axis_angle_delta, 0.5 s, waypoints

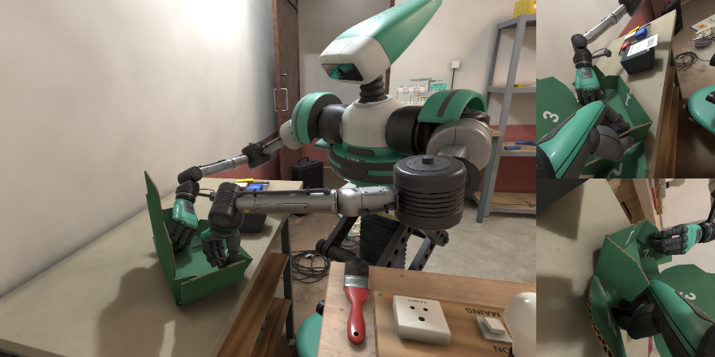R 572 -285 24, 60 -7 -80, 4 100 -6, 0, tips 16 38 124, 27 51 125, 5 50 125, -12 48 121, -28 49 109. L 511 -59 61, -6 1 -100, 19 98 0, 0, tips 15 -39 124, 21 -51 125, 2 -49 124, -13 -48 121, -27 -49 109. Base. Camera 781 479 456, -56 -77 -31, -80 60 -6

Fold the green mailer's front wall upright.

right position: -0.2 0.1 -1.0; rotation: 0.00 0.96 0.27 1.1; thumb: 0.5 2.9 -1.3; index: -0.7 -1.4 -0.7; middle: 0.0 -0.8 -0.4; ring: 0.0 -0.1 -0.1; little: 0.0 0.0 0.0
left position: 3.2 -0.7 -1.6; rotation: 0.09 0.99 0.06 10.4; thumb: 0.5 -3.8 -2.3; index: -0.2 2.2 -1.2; middle: 0.3 1.1 -0.6; ring: 0.2 0.6 -0.2; little: 0.0 0.0 0.0
base: 0.0 0.0 0.0
